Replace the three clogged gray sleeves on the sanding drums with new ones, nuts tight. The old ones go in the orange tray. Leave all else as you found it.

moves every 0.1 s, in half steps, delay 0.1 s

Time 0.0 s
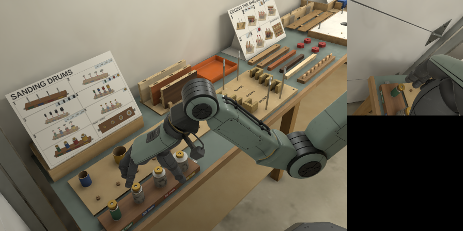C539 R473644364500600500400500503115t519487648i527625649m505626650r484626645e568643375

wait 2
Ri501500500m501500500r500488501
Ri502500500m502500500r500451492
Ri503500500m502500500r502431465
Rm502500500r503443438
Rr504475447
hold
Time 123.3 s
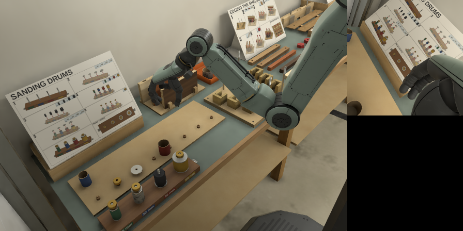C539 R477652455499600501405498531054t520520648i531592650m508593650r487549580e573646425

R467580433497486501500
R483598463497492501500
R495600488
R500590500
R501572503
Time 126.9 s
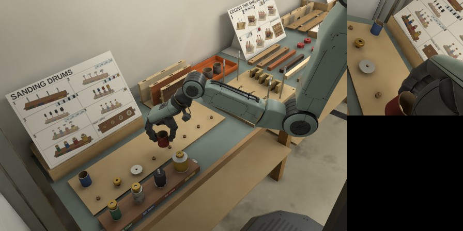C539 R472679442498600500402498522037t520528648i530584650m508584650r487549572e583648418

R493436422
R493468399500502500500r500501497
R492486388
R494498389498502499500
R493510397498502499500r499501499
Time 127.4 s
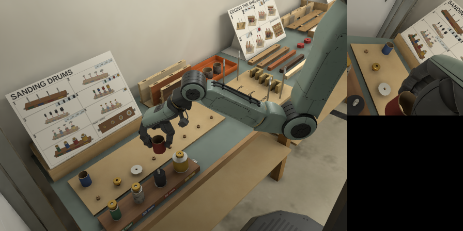C539 R470667418498600501403498524037t520528648i530584650m508584650r487551568e579648415

R493522412
R496534448
R499540483498500499500
R503526499
R501508503
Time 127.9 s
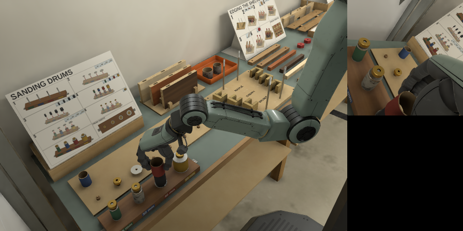C539 R469675402499600501403499525037t520528648i530584650m508584650r486551567e580648412

hold
hold
R498502499
R498504499
R500504500500510500500
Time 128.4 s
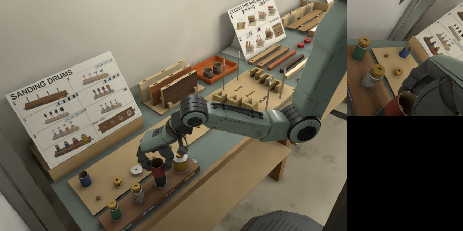C539 R469676403499600500403499525037t520528648i530584650m508584650r486551567e580648412

R500504500500518500500
R500504500502522501500
R500504500502522501500
R500502500500522500500
R500502500500520500500
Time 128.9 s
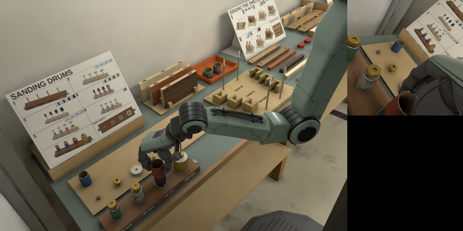C539 R469677403498600501409498542037t520527648i530584650m508584650r486551567e579648411

R500502500500512500500
hold
hold
R502514501
R500528500
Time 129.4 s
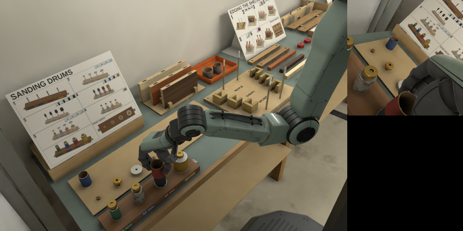C539 R469678403498600501413498549037t520527648i530584650m508584650r486551567e578648410

R499536502
R500536500
R500536500
R500530500
R502518501
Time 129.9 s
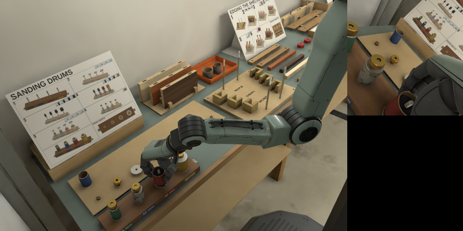C539 R469687403499600501413499548037t520527648i530584650m508584650r486551567e580648410

hold
hold
R500500500
Rt499507499i500497500m500496499
Rt500502500i500499500m500499500
Rt500499500i500501500m500501500
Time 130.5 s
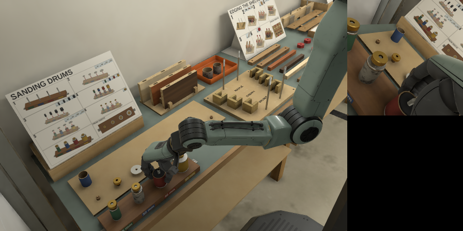C539 R469689403498600501413498548038t520527648i531584650m508584650r486551567e581648411

hold
R500498500i500501500m500501500
R500484500t500499500i500501500m500501500
R500466500t500497500i500503500m500503500
R497442501500496500500m500503500
R494428504500490500500i500502500m500503500r500499502
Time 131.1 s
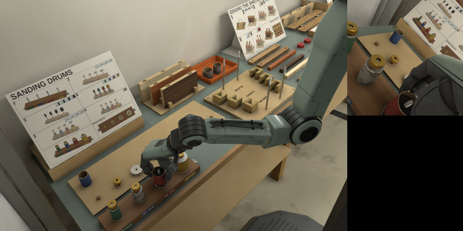C539 R469686403498600501413498549042t520525649i531586650m508586650r486551567e580648410

R485444514500470500500i500501500m500502500r500499506
R474470521501448498500i500501500r501499506
R469488526500440500500i500501500r501499507
R469496526499440502500r500499506
R469500524500440500500r500499505
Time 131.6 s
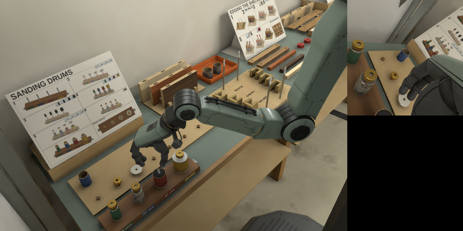C539 R465673406499600501402498522047t520523648i531589650m508590650r486550573e575647413

R469500524500440500500r500499503
R469500526497440501500
R468500528497438501500
R467502529500434500500
R466508529500434500500
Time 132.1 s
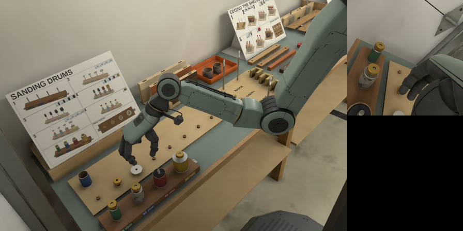C539 R456673412498600499407498464048t520523648i531589650m508590650r487548579e563643419

R467516525498436499500
R469524524500442500500
R477540520500454500500
R483558513500464500500
R491564510500478500500
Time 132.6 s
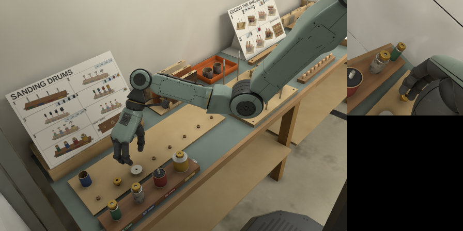C539 R447679420499600498446498416048t520523648i531589650m508590650r487548579e542633428

R497558503
R500540500
hold
R500500500
R500500500
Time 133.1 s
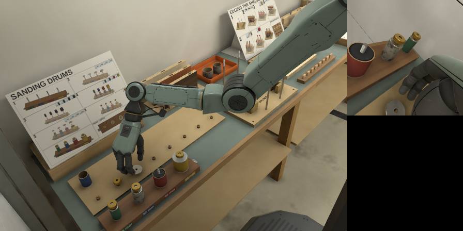C539 R445692421500600498454498411048t520523648i531589650m508590650r487548579e538629430

hold
R500510500
R501522498
R503528499
R503528499
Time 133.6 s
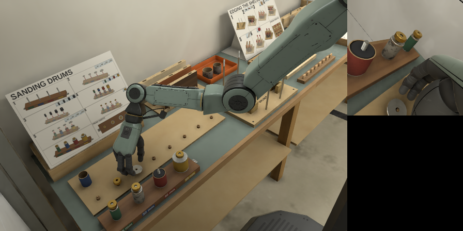C539 R445694421499600498454498411048t520523648i531589650m508590650r487548579e538629430

R500518500
hold
R500502500t500501500
hold
Ri500499500m500499500
Rt500504500i500496500m500496500
Rt500505500i500495500m500495500
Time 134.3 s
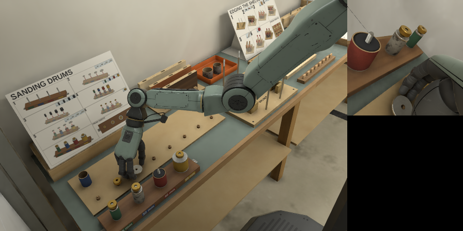C539 R446698421499600498454498411048t520523648i531589650m508590650r487548579e538629430

Ri500495500m500495500
Rt500504500i500495500m500495500
Rt500504500i500495500m500495500
R500502500499498502500t500501500i500499500m500499500
Rt500508498i499497499m500497498r500500499
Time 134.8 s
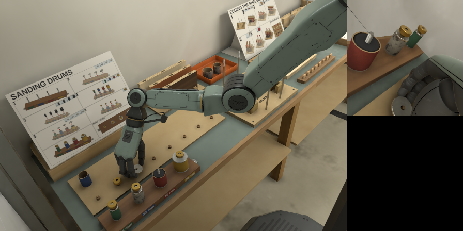C539 R446698421499600499454498411038t520525649i531583650m508583650r487548579e538629430

Rt500516497i499494498m500494497r500500496
R500502500t501520496i499491498m500491497
Rr500500496
R501490498t501519496i499491498m500491498r500500497
R501472498498502499500r500500497
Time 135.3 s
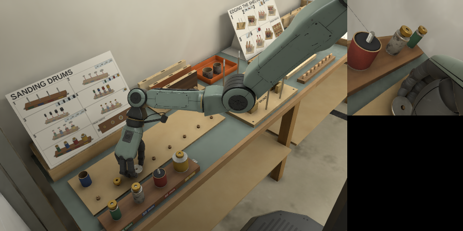C539 R446698421499600499455498411035t520528649i531582650m508582649r487548575e538629430

R500442500m499490497r500501497
R502416501
R513408492500502500500r500501497
R528416479501504498500
R545442464501506498500r500501497
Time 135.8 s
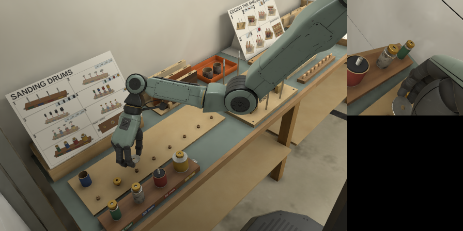C539 R446684421498600498454497411035t520528649i531582650m507582650r487549571e540631429

R564470451501510498500
R578490441498512499500
R584498435498512499500i499490498r500501499
R566514450499510497500
R536532472
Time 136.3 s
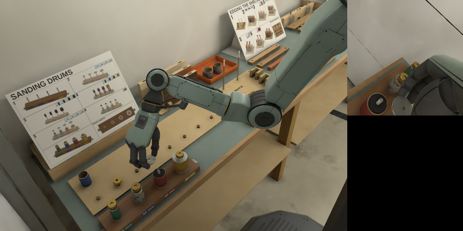C539 R462673408498600498446497416035t520528649i531582650m507582650r487550568e559642421

R512530489499502497500
R503514499
R500502500
hold
hold
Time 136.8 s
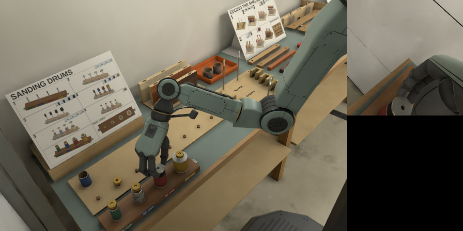C539 R469678403499600498443498418034t519528649i531581650m507582650r486551567e565644419

hold
R497502501
R496504501
R498502499
hold
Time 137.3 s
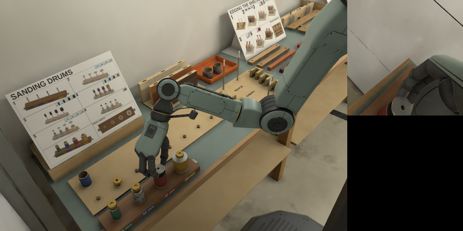C539 R469678403499600498443498418034t519528649i531581650m507582650r486551567e564644419

hold
hold
R500502500500488500500
R500504500500476500500
R500504500500474500500
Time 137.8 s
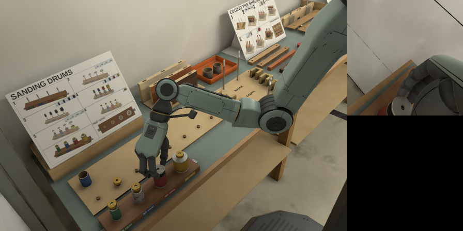C539 R469678402499600498448498414034t519528649i531581650m507582650r486551567e564644419

R500504500500474500500
R500502500500474500500
R499502502500476500500
R500500500500486500500
hold
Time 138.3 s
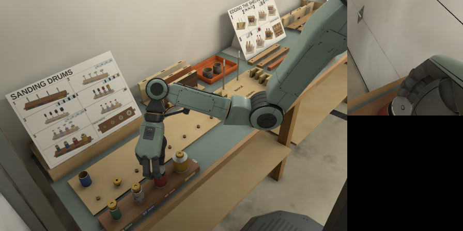C539 R469679403499600498470498405034t520528649i532581650m507581650r486551567e557641421

R500500500
hold
hold
R500506500
R500512500t502519495i497490497m501492497
R500516500
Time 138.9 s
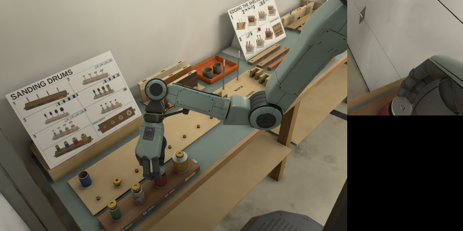C539 R469680403499600498470498405034t520528649i531581650m507581650r486551567e556641421

R500514500
R500508500
hold
R500502500
hold
Rt501514497i499492498m500494498
Rt500505499i500497499m500498499
R500502500500498500500t500499500i500501500m500501500
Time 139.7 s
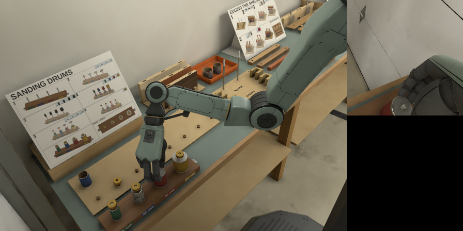C539 R469682403499600498470498405035t520527648i530581650m508581650r486551567e557641421

hold
Ri500501500m500501500
Rt500499500i500501500m500501500
R500498500t500497500i500503500m500503500
R500486500t500495500i500507500m500507500r500499504
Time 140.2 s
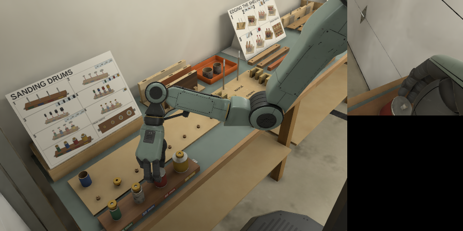C539 R469683403499600498471498404040t520525648i531584650m508584650r486551567e557641421

R497472501500502500500i500506500r500498506
R480458502502504501500t500499500i500503500r500499506
R458452506503506499500t500501500r500499507
R428468508501508498500r500499506
R402492511500512500500r500499505
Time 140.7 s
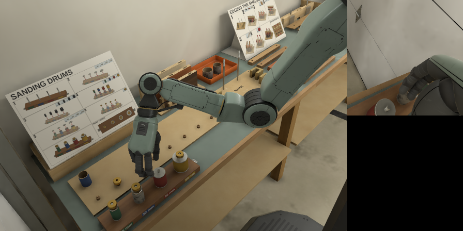C539 R464674403499600499468499405050t520521648i531590650m508590650r487549575e552639421

R395500513500514500500
R401500512502514501500
R415510510501512503500
R430524509501510503500
R449546507501508503500
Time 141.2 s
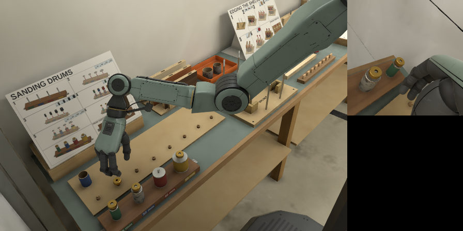C539 R438674406501600499458500409049t520522648i531590650m508590650r487548579e531625424

R465562505
R482564503
R496552501
R502530501
hold
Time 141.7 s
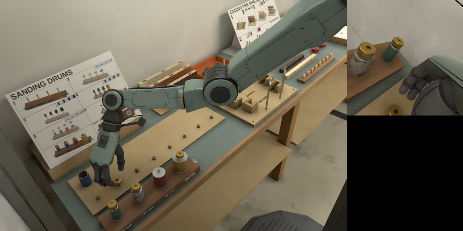C539 R430689407501600500454500411049t520522648i531590650m508590650r487548580e523617425

hold
R500514500t500501500i500498500m500498500
R498526499500502500500t500505500i500495500m500495500
R500530500i500495500m500495500
R499526502i500495500m500495500
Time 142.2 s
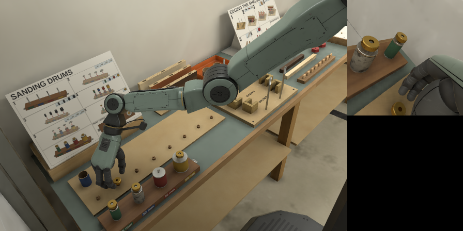C539 R430693407500600500454500411043t520525648i531586650m508587650r487548580e522616425

R499516502t500503500i500496500m500495500
Rt500503500i500497500
Rt499504500
Rt500502500i500498500m500499500
Rt499500500m500499500
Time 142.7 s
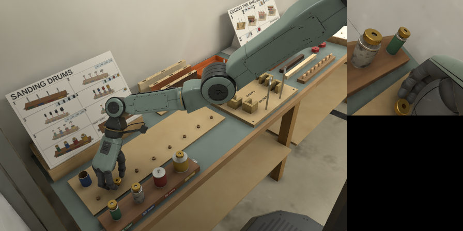C539 R430696407500600500454500411032t520530649i531581650m508581650r487548580e521615425

Rt500503500i500496500m500495500
Rt500504500i500495500
R500500500500498500500t500505500i500495500m500495500
Rt500504500i500495500m500495500
Rt500504500i500495500m500495500
Rt500502499i500498499m500499499
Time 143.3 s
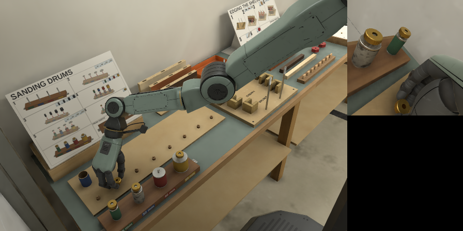C539 R430696407500600500454500411022t520534649i531575650m508575650r487548580e521614425

Rt501510497i499496498m500497498r500500498
Rt502517495i499493497m500494497r500500496
R500500500500498500500t502519495i499491498m499492497
Rt501518495i498491497m499491496r500500496
Ri498490497r500500497
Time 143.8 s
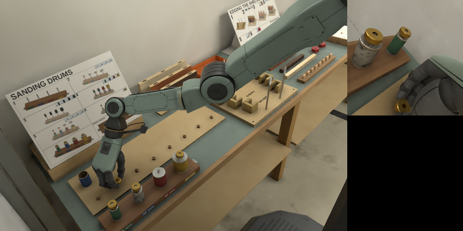C539 R430696407500600500455500411019t520536648i531574650m508574650r487548577e520614425

R500496500r500500497
R500482500500502500500m500492497r500501497
R502462501
R503436499500502500500r500501497
R504414499
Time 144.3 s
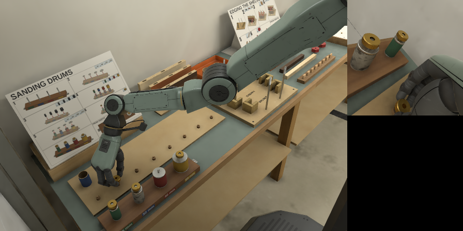C539 R430694407500600500454500411018t520536648i531574650m508574649r487549571e522616425

R518414497r500501497
R535428496500496500500
R557452493501494498500
R575474490499494497500
R590490489499492497500
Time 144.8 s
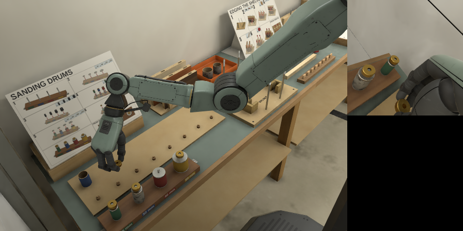C539 R437672407499600501456500410018t519536648i531574650m508574649r487551568e531625424

R602498489501490498500
R609502487501490498500
R605506487499490497500
R572520492
R537532495499496496500
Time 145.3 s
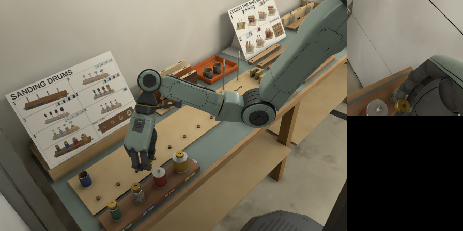C539 R464671403498600500463500407018t519536648i531574650m508574649r487551568e553639421

R513524498
hold
hold
hold
hold
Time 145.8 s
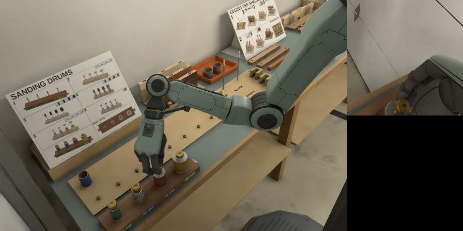C539 R469676403500600500465500407018t519536648i531574650m508574649r487551568e557641420

hold
R497502501
R497504503
hold
hold
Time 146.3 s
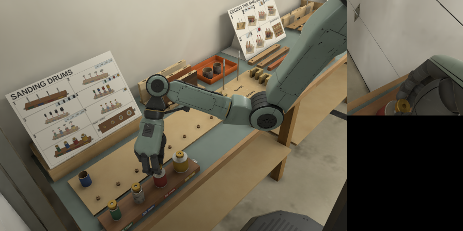C539 R469676403500600500464500407018t519536648i531574650m508574649r487551568e557641421

R500500500
hold
hold
R500502500500506500500
R500504500500514500500
R503504499499518502500
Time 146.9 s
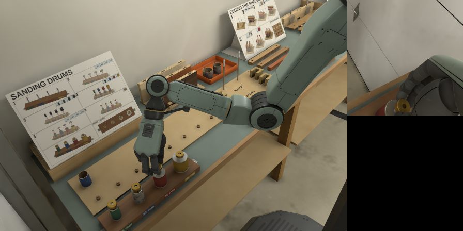C539 R469676403500600500463500407018t519536648i531574650m508574649r487551568e557641421

R503502499499518502500
R500502500500516500500
R500502500500516500500
hold
R500500500
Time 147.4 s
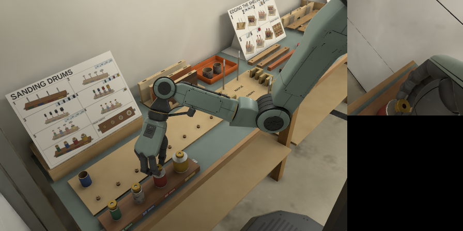C539 R469677403500600500448500415018t519536648i531574650m508574649r487551568e562643420

hold
hold
R500504500
R500506500
R502506501
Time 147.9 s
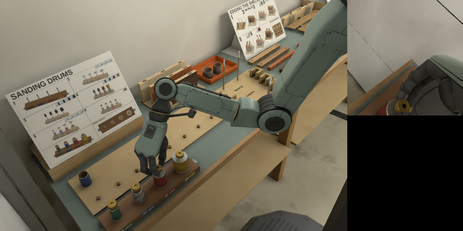C539 R469678403500600500447500415018t519536648i531574650m508574649r487551568e563643419

R500504500500502500500
R500502500500510500500
R500500500500522500500
R500500500502544501500
R500500500502564501500
